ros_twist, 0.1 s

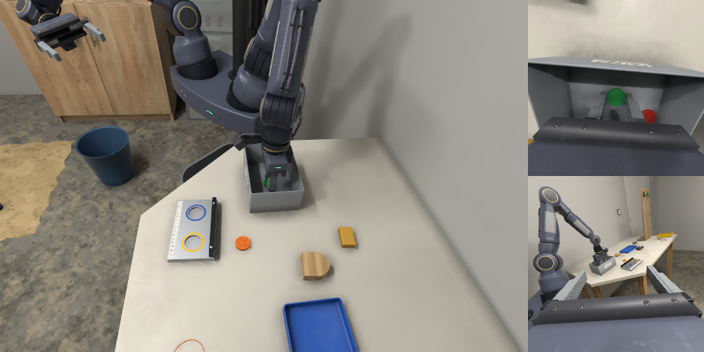R 451 -100 1014, -4 100 -7, 99 3 -14, 110. L 278 427 783, 0 0 -100, -65 -76 0, 34. Camera 692 718 1341, -54 -41 -73, -66 74 7

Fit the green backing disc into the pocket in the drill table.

right_twist: {linear: {x: 0.000, y: 0.000, z: 0.000}, angular: {x: 0.00, y: 0.00, z: 0.00}}
right_gripper: {position: 0.110}
left_twist: {linear: {x: 0.011, y: -0.007, z: 0.190}, angular: {x: 0.15, y: -0.37, z: 0.00}}
left_gripper: {position: 0.027}
